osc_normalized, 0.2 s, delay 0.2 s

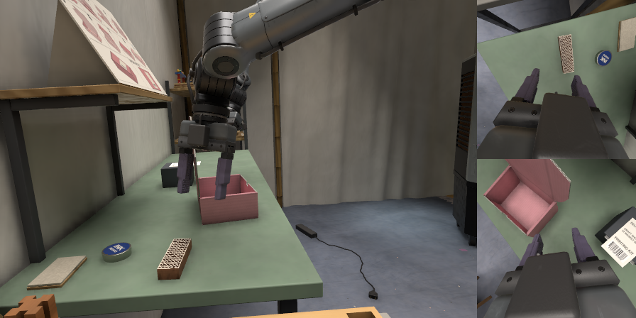R 330 -197 157, 39 50 -77, 79 -61 1, 60. L 398 258 129, 19 14 -97, 86 -50 10, 66. Base. Camera 396 766 268, -13 -98 -17, -99 14 -6

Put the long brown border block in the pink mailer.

[0.000, 0.000, 0.000, 0.000, 0.000, 0.000, -0.28, 0.075, -0.027, -0.075, -0.078, 0.081, 0.171, -0.41, 0.000, 0.000, 0.000]
